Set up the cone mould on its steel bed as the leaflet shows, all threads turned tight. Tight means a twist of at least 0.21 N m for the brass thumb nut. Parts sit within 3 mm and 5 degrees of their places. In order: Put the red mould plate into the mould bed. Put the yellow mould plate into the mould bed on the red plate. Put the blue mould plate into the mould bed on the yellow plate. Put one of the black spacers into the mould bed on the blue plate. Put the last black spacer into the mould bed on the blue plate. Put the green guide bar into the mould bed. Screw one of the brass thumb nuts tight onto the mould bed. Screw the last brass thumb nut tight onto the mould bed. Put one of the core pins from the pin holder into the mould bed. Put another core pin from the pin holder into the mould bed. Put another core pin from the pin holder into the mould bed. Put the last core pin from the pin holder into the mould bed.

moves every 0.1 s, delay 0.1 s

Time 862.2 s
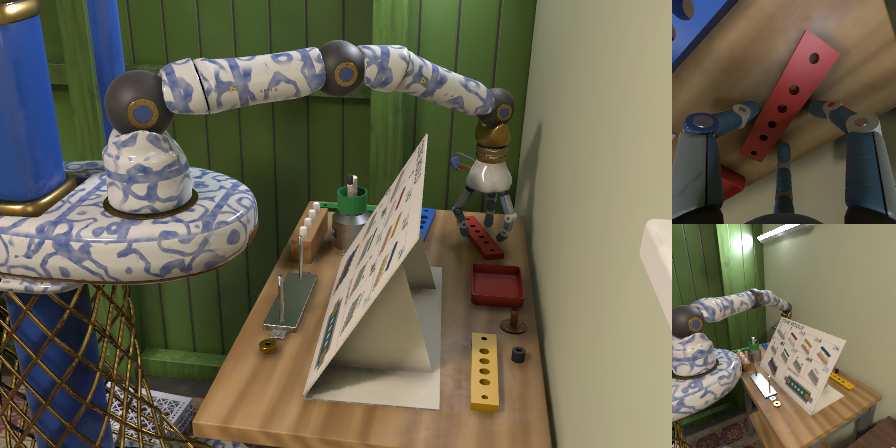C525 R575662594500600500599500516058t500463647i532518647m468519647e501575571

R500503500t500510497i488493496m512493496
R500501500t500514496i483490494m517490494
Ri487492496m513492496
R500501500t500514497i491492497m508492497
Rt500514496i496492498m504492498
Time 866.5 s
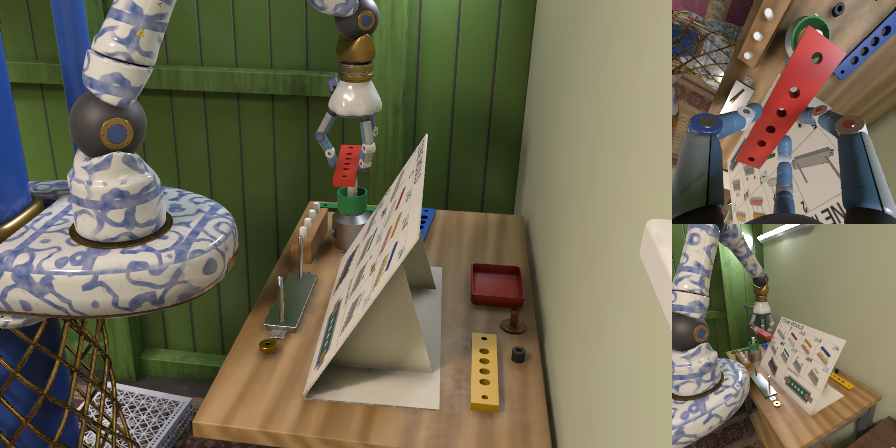C525 R506614560499600500600501491041t500465647i522513645m478513645e445506531

B497443500
B497445500
B498447500
B498452500
B498458500
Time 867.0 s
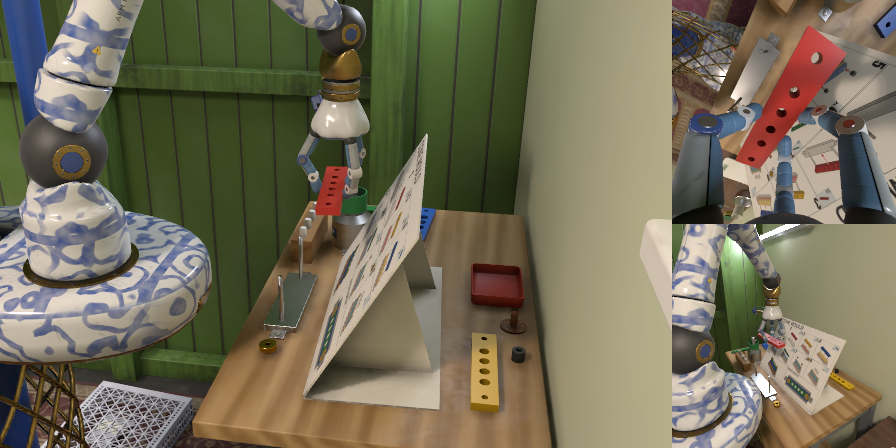C525 R500614531499600500600501491041t500465647i522513645m478513645e439506502

B498465500
B499473500
B499482499
B499491500
hold
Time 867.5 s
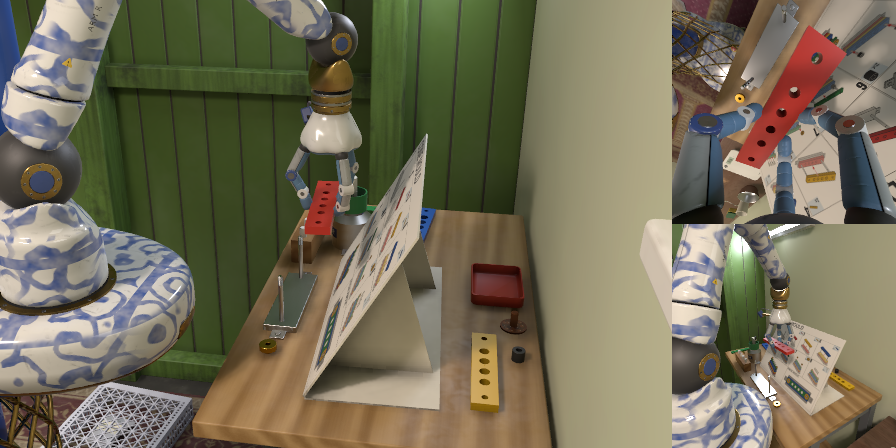C525 R497614519499600500600501491041t500465647i522513645m478513645e436506490

hold
hold
hold
hold
R497508504500501500500
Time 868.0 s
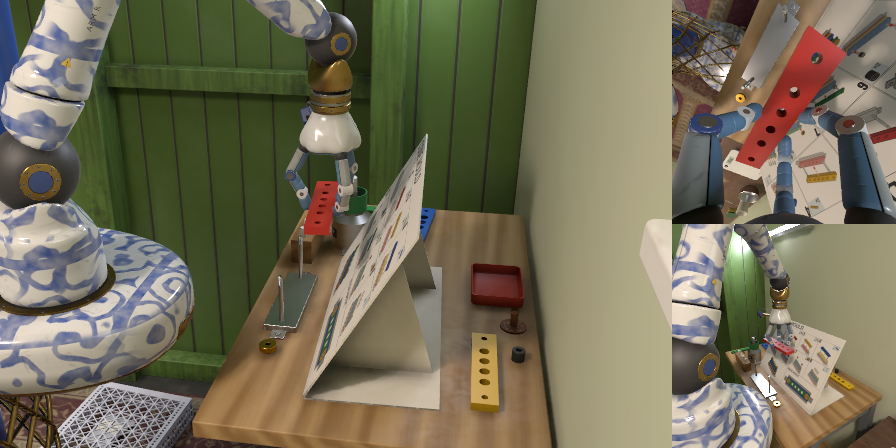C525 R497614519499600500600501491041t500465647i522513645m478513645e436506490

R494517507500502500500
R492527512500503500500
R489534515500503500500
R489535515500503500500
R489532514500503500500
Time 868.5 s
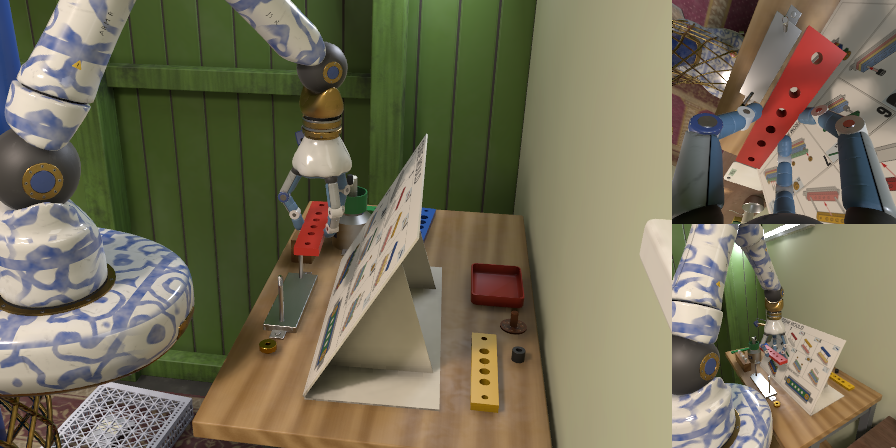C525 R492629525499600500599501486041t500465647i522513645m478513645e441510496

R492524510500503500500
R495516506500502500500
R497507503
R499501501
hold
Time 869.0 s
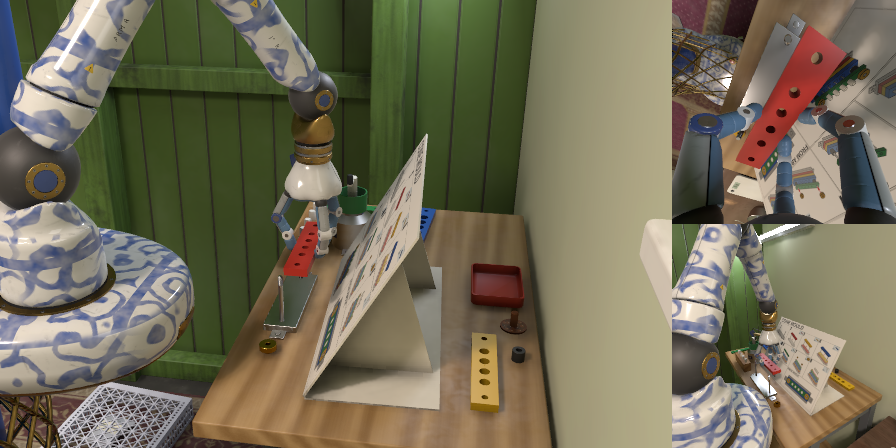C525 R490637529499600499599501483041t500465647i522513645m478513645e444513500

hold
hold
R495501501
R490502502
R488502503
R488502503
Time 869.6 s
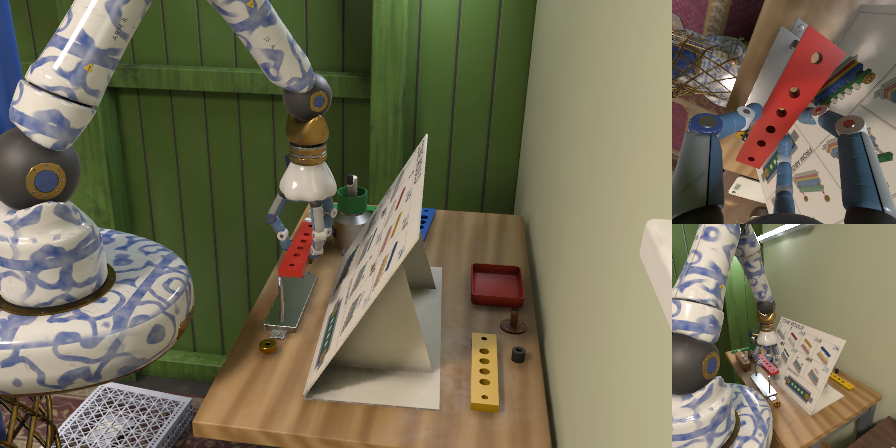C525 R486637529499600499599501483041t500465647i522513645m478513645e443512501

R489502502
R491502502
R494504501
R498505500
R500506500
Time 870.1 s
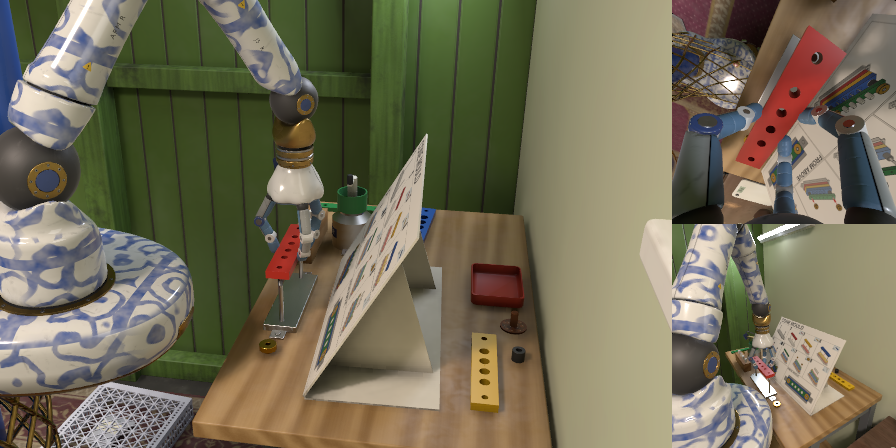C525 R483639530499600499599501483041t500465647i522513645m478513645e442512502

R500507500
R500507500
R500506500
hold
hold
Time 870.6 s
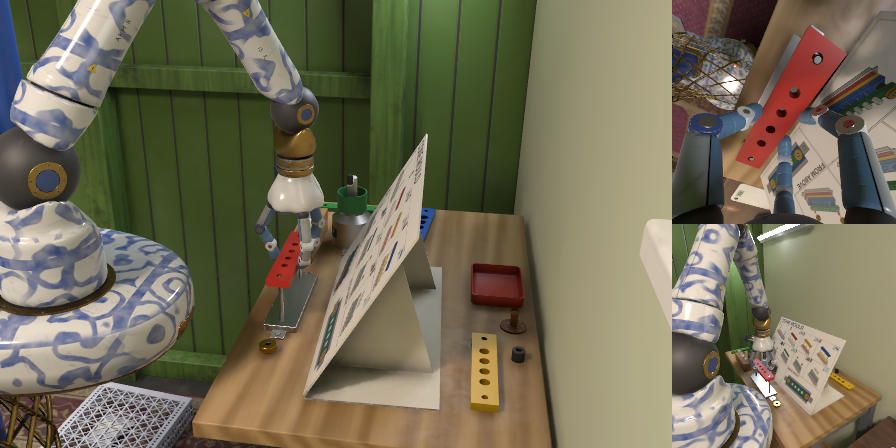C525 R483643530499600499599501483041t500465647i522513645m478513645e444514503

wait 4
R501500499
hold
R500502500
R500503500
R500503500
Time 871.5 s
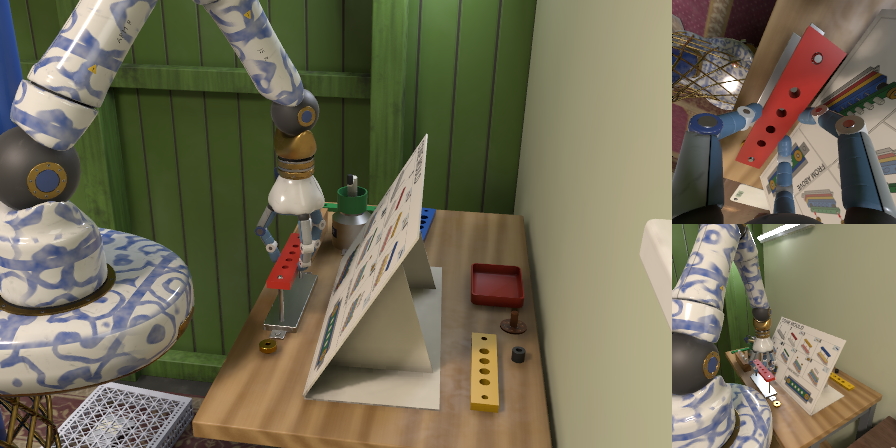C525 R483644530499600499599501483041t500465647i522513645m478513645e444514503

R500502500
R500501500
hold
hold
R500510500
R500521500
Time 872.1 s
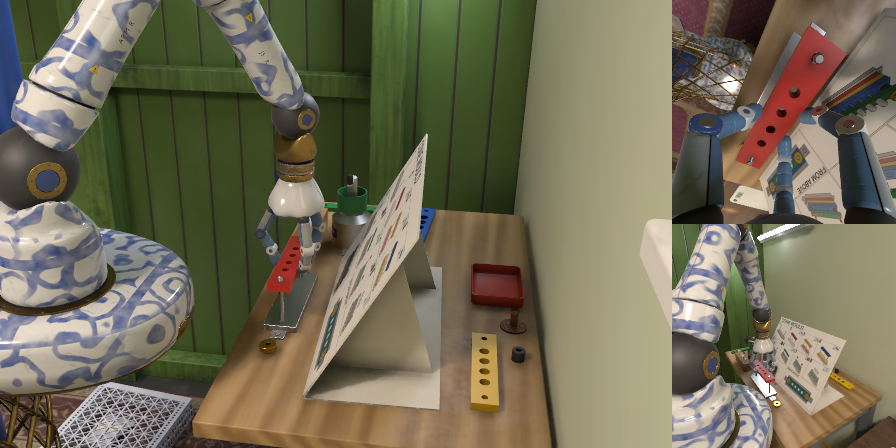C525 R483645530499600500599501483041t500465647i522513645m478513645e446516504

R500527500
R500527500
R500523500
R500518500
R499510499
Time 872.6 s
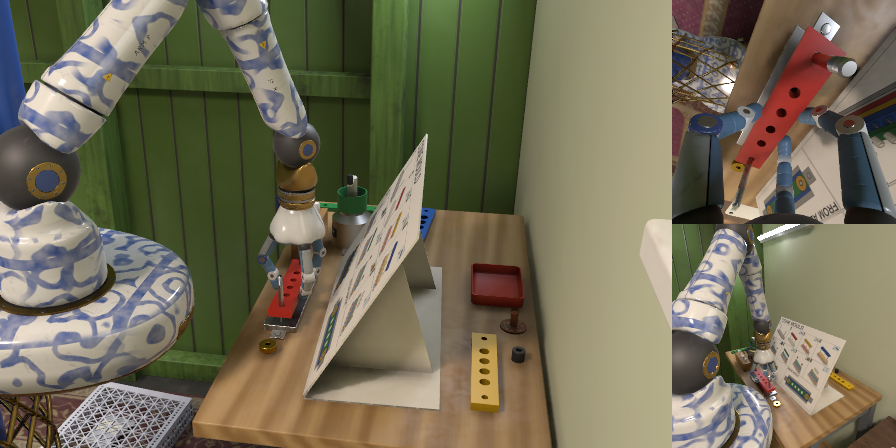C525 R483658530498600499599501483041t500465647i522513645m478513645e452523509

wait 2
R500499500
Rt500512497i501494499m501496499
Rt500504499i500498500m500498500
R500499500t500499500i501500500m499500500
Rt500499500i501500500m498500500
Rt500499500i502501500m497500500
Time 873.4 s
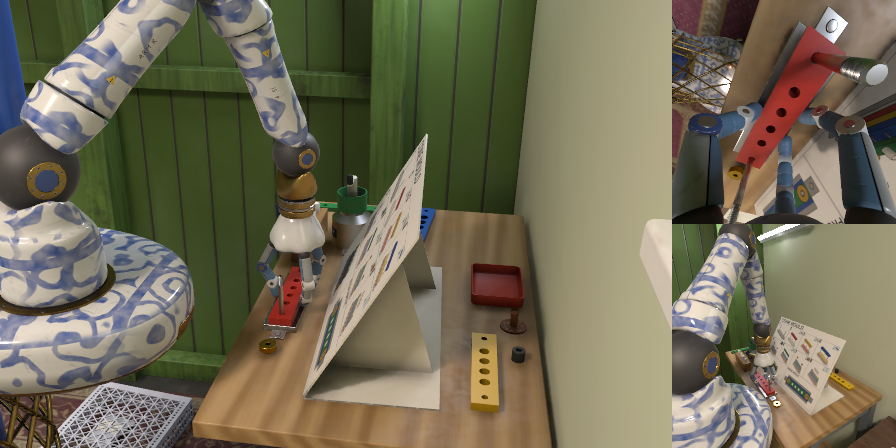C525 R483660530499600500599501483044t500463647i522514645m478514645e454524509

Rt500498500i503501500m497501500
Rt500495499i508504500m492504500
Rt500492500i511506501m488506501
Rt500495500i510505501
Rt500499500i507503501
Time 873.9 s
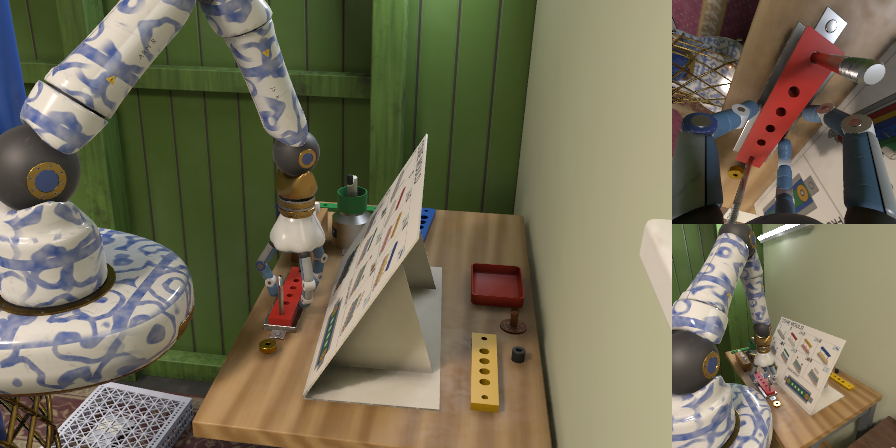C525 R483660530499600500599501483062t500456647i531519646m469519646e453524509

Rt500503500
hold
R500497500m499500500
R500489500
R501479499501500499500
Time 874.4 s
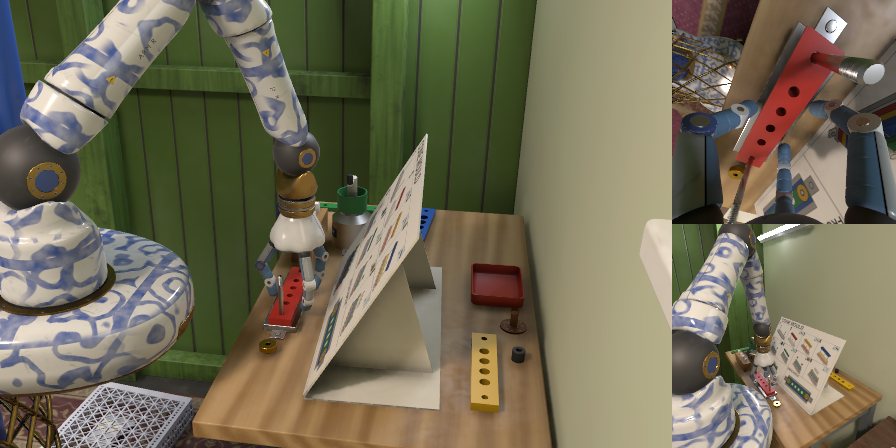C525 R483660530499600500599501483067t500458647i536521646m465521646e453524509

R506467495504500494500
R512458490508500488500
R517455485509500485500
R521455482509500484500
R524456481508500483500
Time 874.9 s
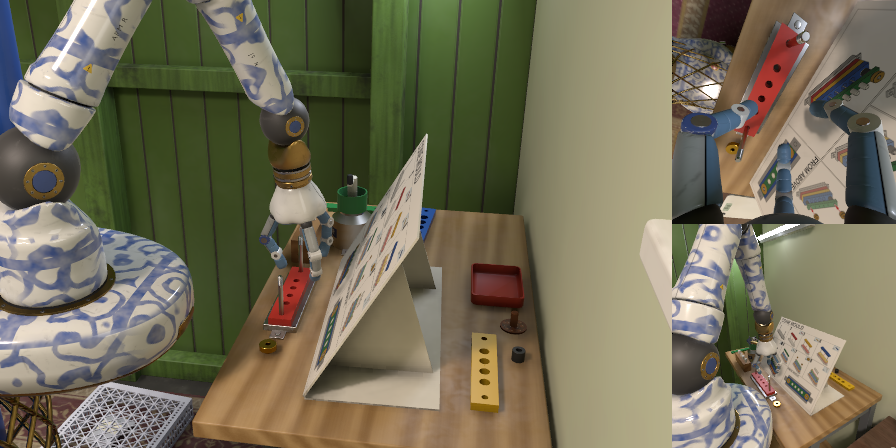C525 R489639526516598511597486483067t500458647i536521646m464521646e439508493

R525456480506500483500
R524456481505500483500
R525457481503500484500
R526458480501501486500
R527457481500501489500
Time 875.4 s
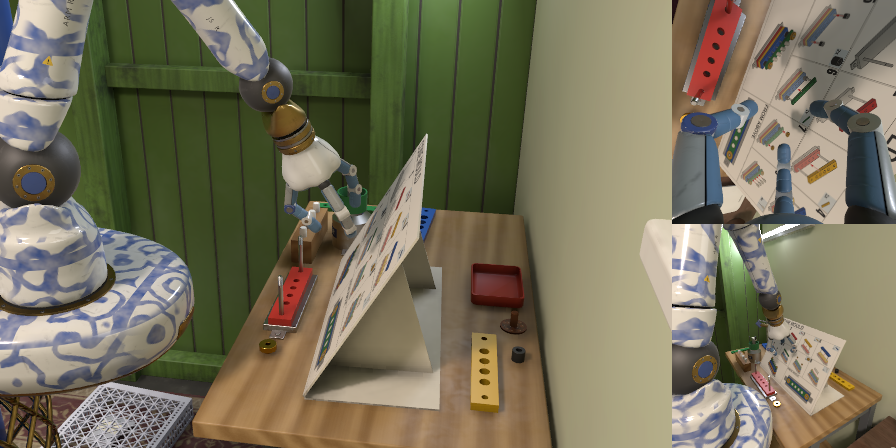C525 R504615516545587521589459480067t500458647i536521646m464521646e423500480

R527457481498500495500
R528459480497500501500
R534462479495500507500
R538467479494500513500
R544479479494500517500
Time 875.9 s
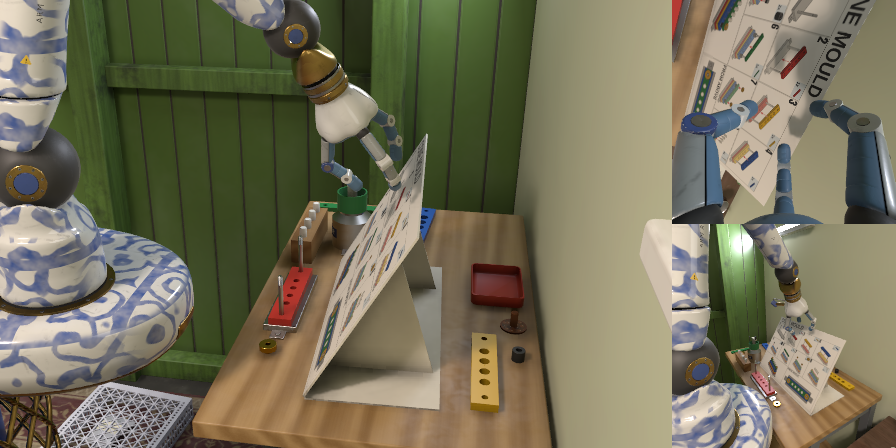C525 R520593505544588516589458482067t500458647i536521646m464521646e424500477

R549490477495500520500
R551503477496501521500
R549513478496501518500
R541526478497501508500
R532537479498501497500
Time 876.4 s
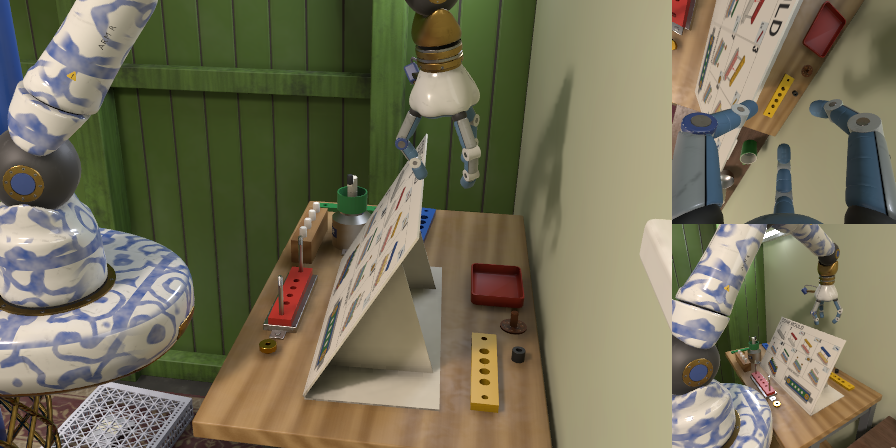C525 R545593493512599507598489484067t500458647i536521646m464521646e459518478

R520545481498501492500
R513550484498501491500
R508553486498501493500
R504554486499501495500
R503554486499500495500
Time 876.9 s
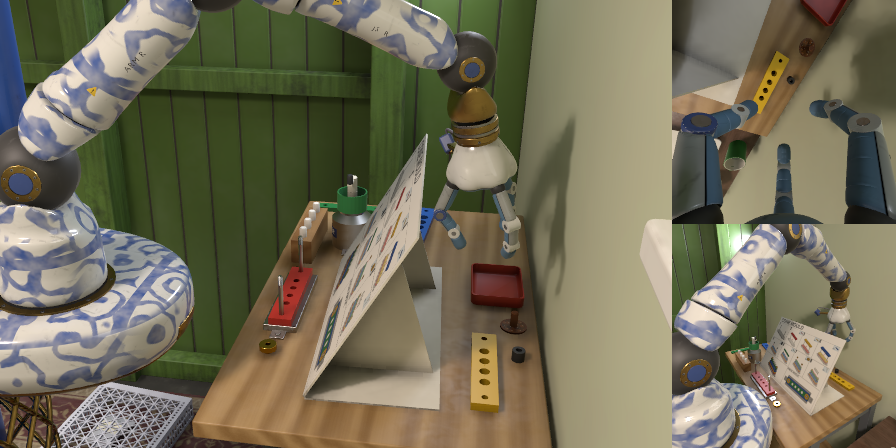C525 R554618484522597504596479483067t500458647i536521646m464521646e466525476

R502554487498500495500
R502554488498501499500
R502552488498501504500
R504545488498500511500
R504537491499500517500
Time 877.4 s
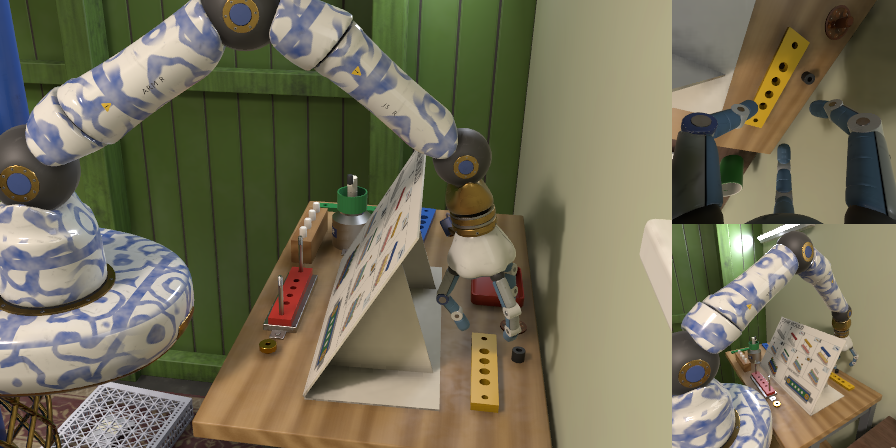C525 R555646477521598501596480483067t500458647i536521646m464521646e477540474

R503525495499500516500
R501514497500500511500
R500505499500500505500
R500501500
hold
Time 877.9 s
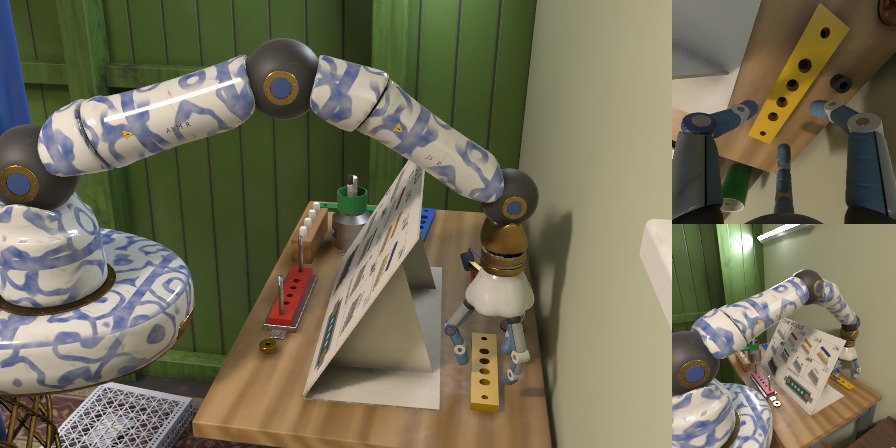C525 R556656474500600500599500483067t500458647i536521646m464521646e484554474

R499499500500500500500
hold
R500500500
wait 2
R500509501
R500517501t500503500i498499500m502499500
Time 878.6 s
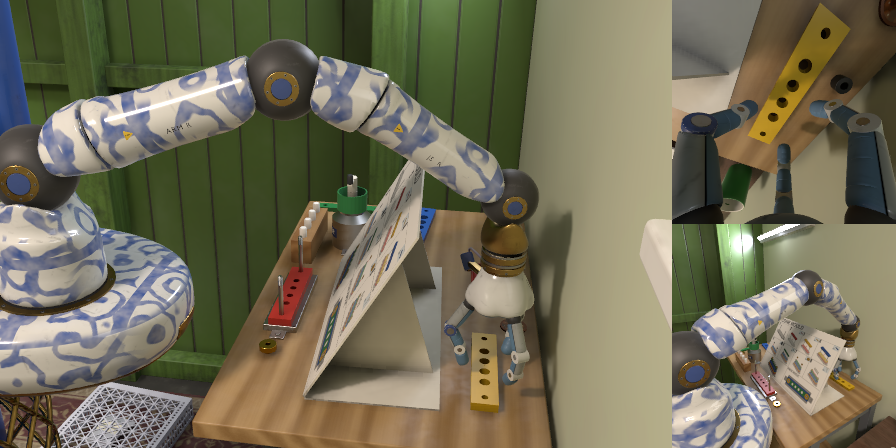C525 R556656474500600500599500483067t500458647i536521646m464521646e484555474

R501519500t500509500i493496500m507496500
R500515500t500503500i499499500m501499500
R500508500t500505499i494496499m506497499
R500503500t500509498i488493497m512493497
Rt500514496i483490495m517490495
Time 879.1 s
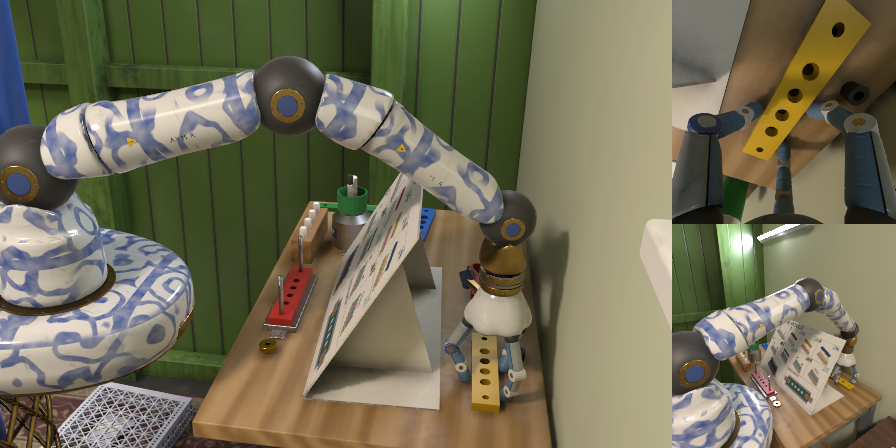C525 R556664474500600500599500483055t500464646i531517646m469518646e485559474

R500501500m513492496
R500502500t500515496i491492497m509492497
Rt500514497i495492498m505492498
R501502500i496491498m504491498
Ri496490497
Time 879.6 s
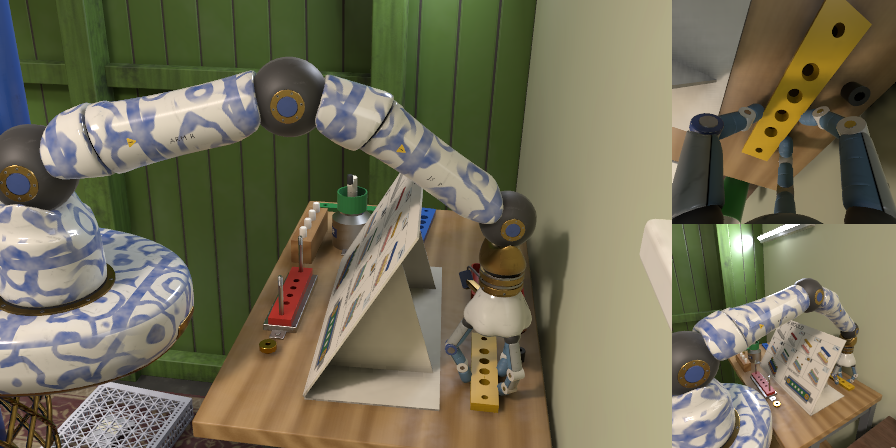C525 R556664474500600500599500483042t500466646i521515645m479515645e485560474

hold
Rt500514496m503491498
Ri497490498m503490498
hold
R500501500
R500492500i498490498m502490498
